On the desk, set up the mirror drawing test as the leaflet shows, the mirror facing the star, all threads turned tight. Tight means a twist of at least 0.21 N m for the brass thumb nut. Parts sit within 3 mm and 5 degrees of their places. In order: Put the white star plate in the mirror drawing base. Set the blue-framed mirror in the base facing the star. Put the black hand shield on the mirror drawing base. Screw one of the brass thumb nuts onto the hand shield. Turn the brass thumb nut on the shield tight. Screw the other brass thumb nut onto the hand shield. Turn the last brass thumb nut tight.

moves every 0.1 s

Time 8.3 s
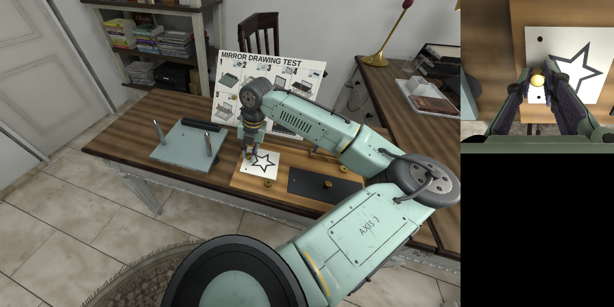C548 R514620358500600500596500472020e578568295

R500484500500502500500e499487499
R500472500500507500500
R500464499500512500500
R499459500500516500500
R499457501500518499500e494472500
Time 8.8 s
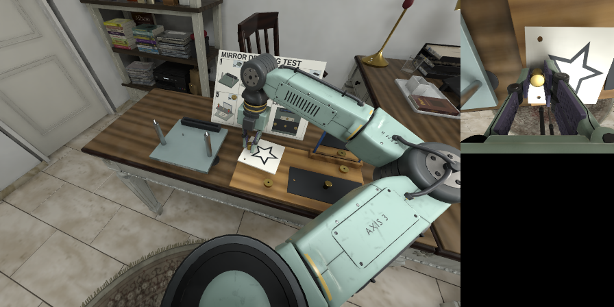C548 R514605358500600500590501457020e577560294

R498457501500519499500e492470501
R497456502500520500500e491470500
R495456503500519500500e489472502
R492458504500519500500e486472505
R486461506500519500500e483472508
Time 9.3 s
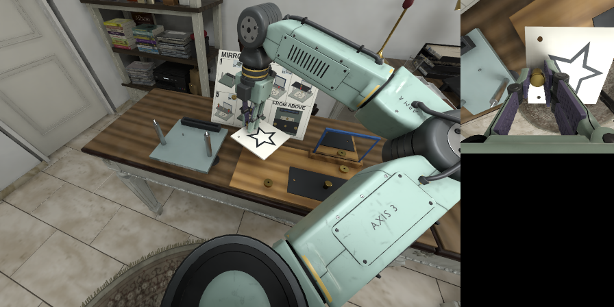C548 R512581359500600500568500427020e572545295

R481465509500519500500e480473512
R473473514500519500500e475475517
R468482517500518500500e472479521
R463489519500519500500e471487526
R463493519500519500500e472498530
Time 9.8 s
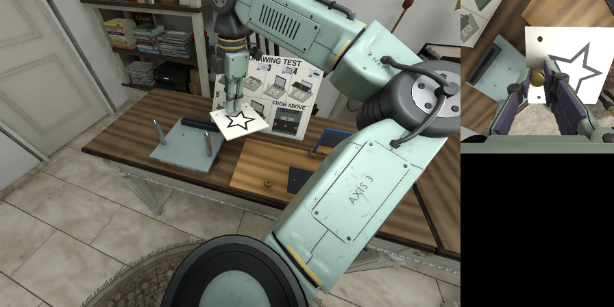C548 R496571367500600500540500408020e559534304

R462497519500519500500
R462500520500519500500
R461500520501518500500
R462502520501518500500e470505526
R462504520501519500500e469508526
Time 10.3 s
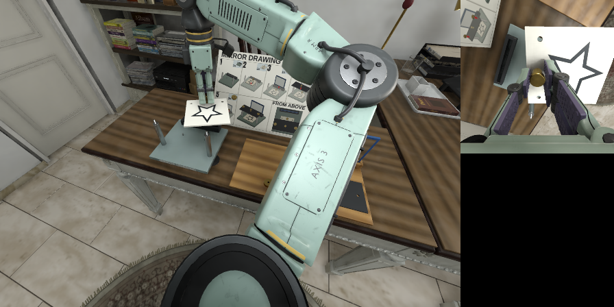C548 R476571377500600499508499400020e543534318

R463509519500519500500e469506522
R466515517501519500500e471504517
R470523515501518500500e477506514
R477534512501517500500e486511512
R485542508500515500500e495515510
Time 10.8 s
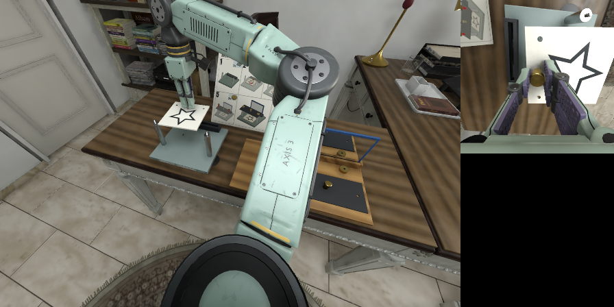C548 R461582385501600500476500403020e530537328

R491551504500509501500e502521509
R495553503500503501500e506522507
R499550501e507522506
R500544500e506519505
R500532500
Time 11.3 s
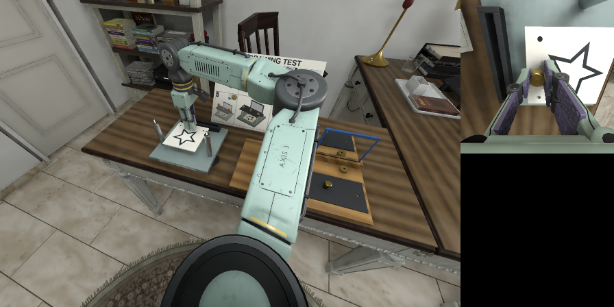C548 R459607386500600500470500404020e531548331

R500521500500500500500
R499511500
hold
R500499500
hold
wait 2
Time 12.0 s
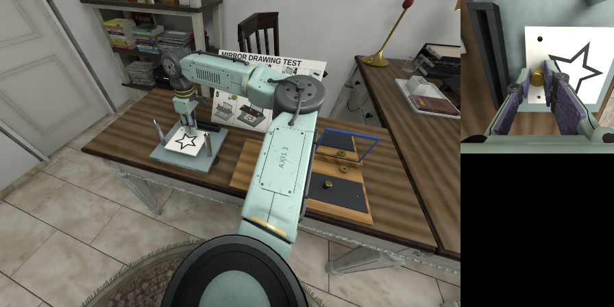C548 R459611386500600500470500404020e532551332

R501503499
R501506498
R501510498
R500511499
R500510500
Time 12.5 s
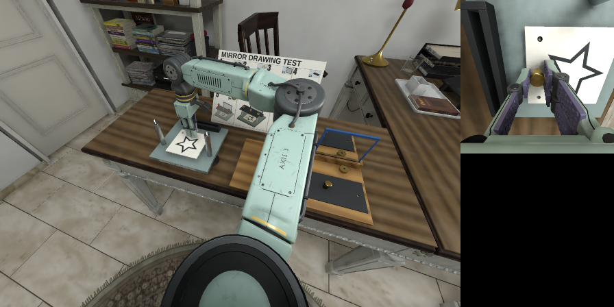C548 R459615385500600500470500404020e533552332

R500509500
R500505500
hold
hold
R500501500500500500531
hold
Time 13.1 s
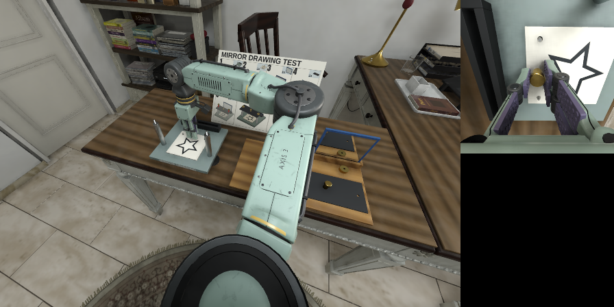C548 R459617385500600500470500404020e533554333

hold
hold
hold
hold
hold
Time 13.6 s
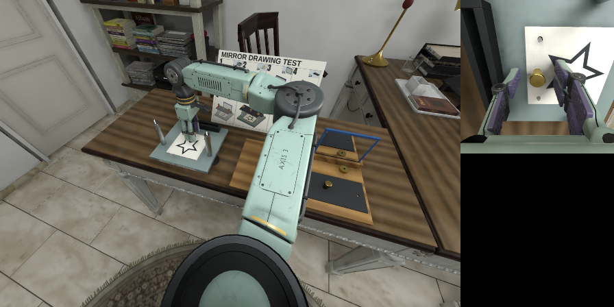C548 R459617385500600500470500404051e533554333

hold
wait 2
R500493500500500500487
R501485500e500491497
R508476498e505487494
R519473496e513484489
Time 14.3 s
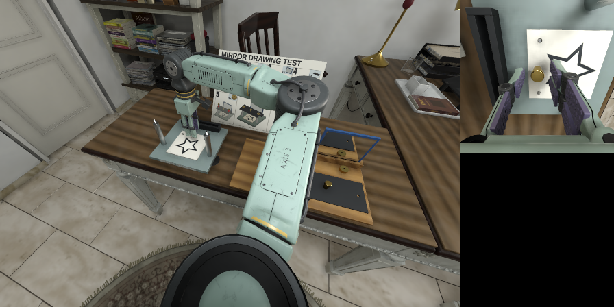C548 R462610385500600500470500404038e534551332

R534475493e525486483
R545480491e534490478
R551485489e537493475
R552486489e536494473
R553486489e534495471
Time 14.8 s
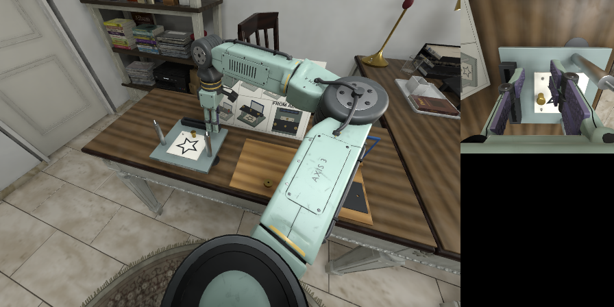C548 R485601380500600501470500404038e550546320

R552487489499500500500e531496471
R552488489e529496470
R553489489e528498470
R553489489e526499469
R554489489e523500470
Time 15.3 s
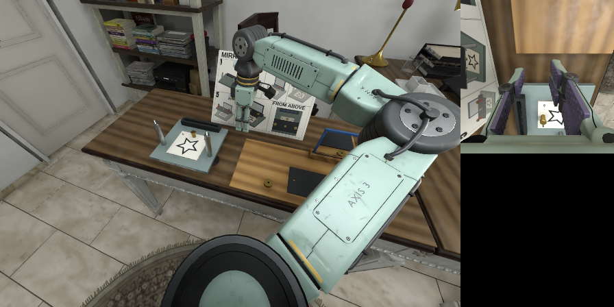C548 R509596375499600500471500404038e565545304

R553489489e521500470
R554490488e519500470
R552490489e516500472
R553490489e514500472
R554489489e513500473
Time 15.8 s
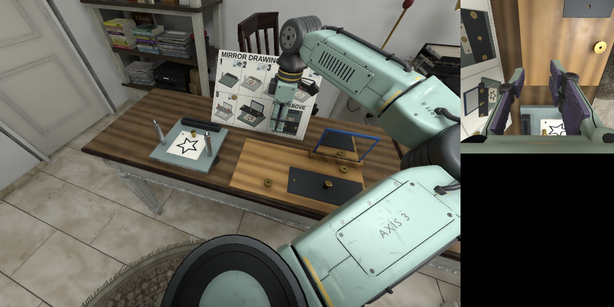C548 R539589369499600500471500404038e575544289

R553490489e511501476
R552490489e509501478
R554490489e508501479
R553490488e506499481
R553490488e505500483
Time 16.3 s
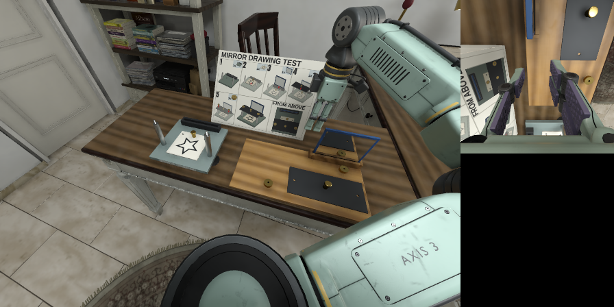C548 R567584363499600500471500404038e580545278

R554491488e504501486
R552491490e503500490
R549491490e502499493
R542492491e501499495
R532494493e500499497
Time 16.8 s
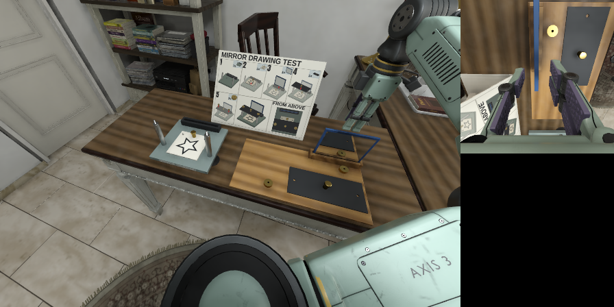C548 R591580358499600500471500404038e581545273

R522496496
R510498499
R503500500
hold
hold
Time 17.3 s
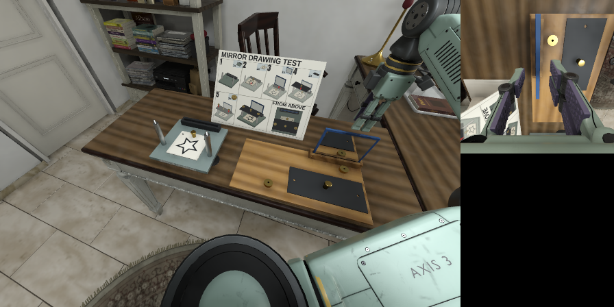C548 R595579357500600500471500404038e581545273

R500509500500500500488
R500518500
R500525499
R500527499e505511494
R499525500
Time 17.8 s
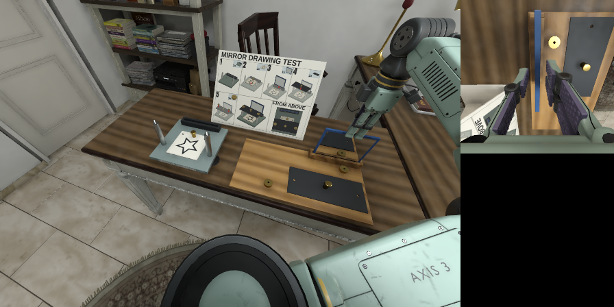C548 R595589357500600500471500404026e583550271

R500521500
R500512500
R500505500
hold
R500500500500500500474
hold
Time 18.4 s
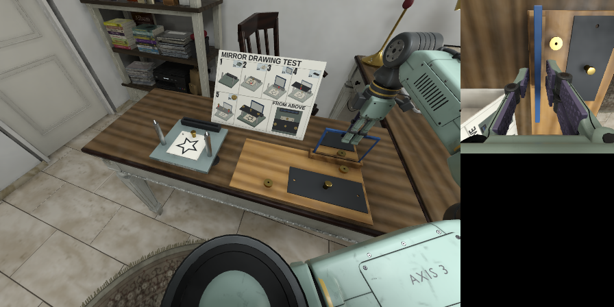C548 R595594357500600500471500404026e584553270

hold
hold
hold
hold
hold
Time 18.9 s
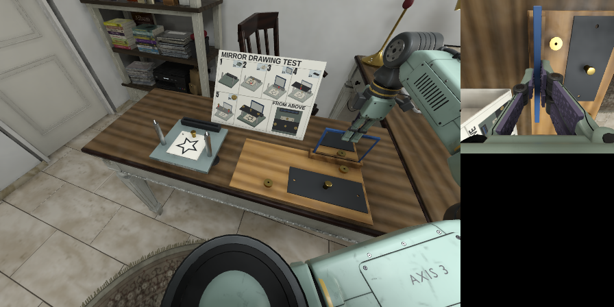C548 R595594357500600500471500404008e584552270

hold
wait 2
R500493500
R499485500
R497475501
R492472503e494485506
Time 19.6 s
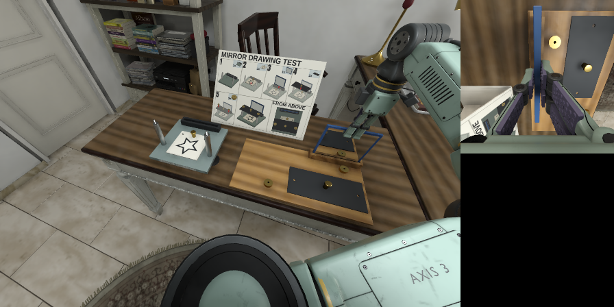C548 R595589357500600500471500404008e584550271

R476475509e493485509
R460483515e492487512
R450489518e492490516
R447492519e491492518
R446493519e491494519
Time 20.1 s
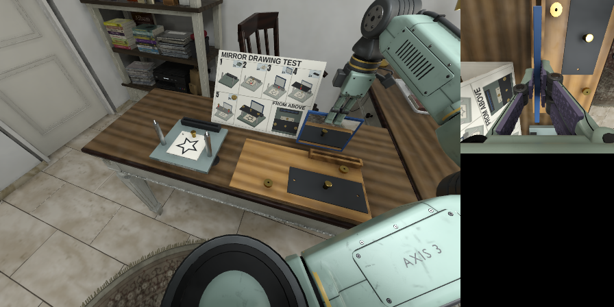C548 R578581363500600500471500404008e580544278

R448495518e490494522
R447495519e488493524
R446495519e486494526
R447496519e484493526
R447496519e482493527
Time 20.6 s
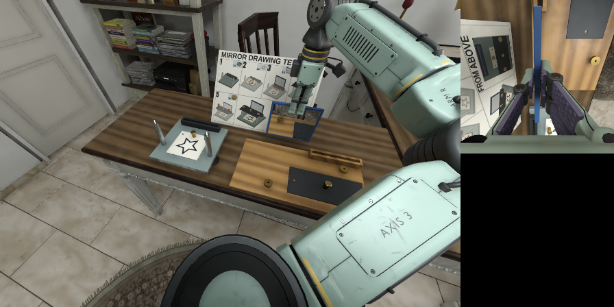C548 R548578374500600500471500404008e573541290

R448497518e481494528
R447497518e479495529
R447497519e476495530
R446498519501500500500e474496530
R447498519e472497530
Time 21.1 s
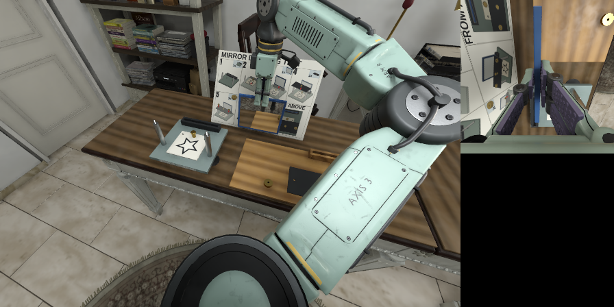C548 R521577383500600499470500404008e561538305

R447499519e469497530
R447499519e467498529
R446499518e464499529
R446499518e462500528
R448500518e461501526
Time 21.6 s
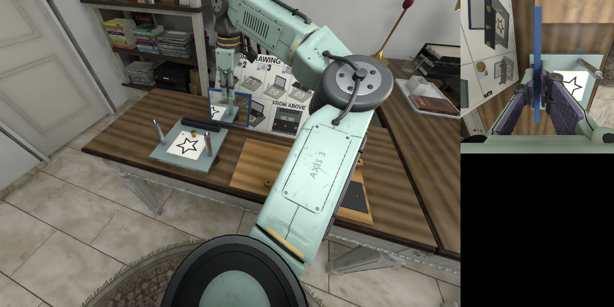C548 R493577392500600499470500404008e543537321

R448502519e458502524
R449503518e457504522
R452504517e457505520
R457506515e461506516
R471509510e475506510
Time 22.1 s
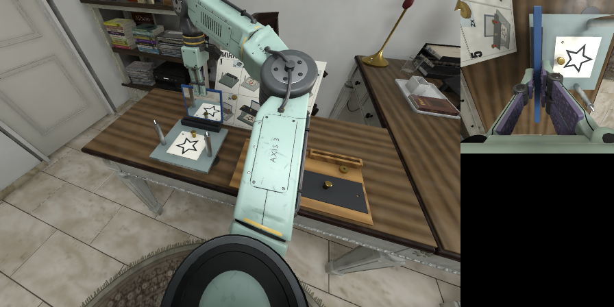C548 R468579401500600499470500404008e521540332

R484510506
R496507503
hold
hold
hold
hold
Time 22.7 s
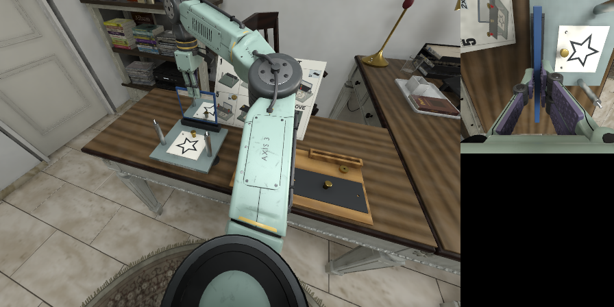C548 R464582403500600500470500404008e518541333

hold
hold
R500498499
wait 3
R501503500
R501508500499501500500
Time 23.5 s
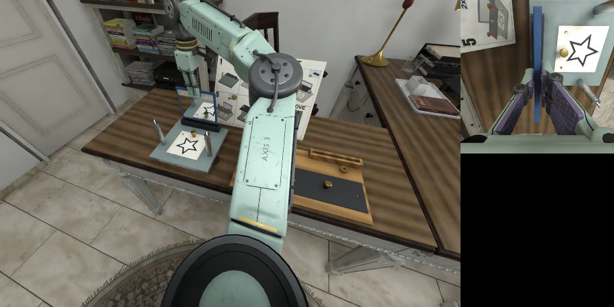C548 R464582402500600500470500404008e518541333

R501514500
R501517500
R501518500
R501515500
R500508500
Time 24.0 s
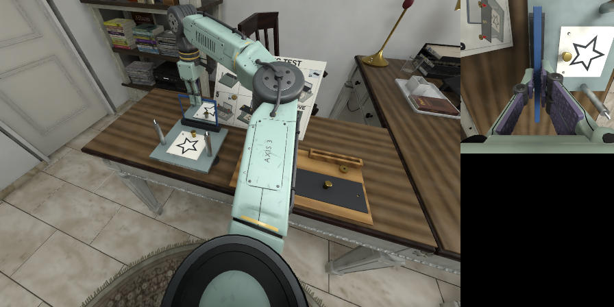C548 R465591402500600499470499405008e521546334

hold
hold
R499501500500500500530
hold
R500501500
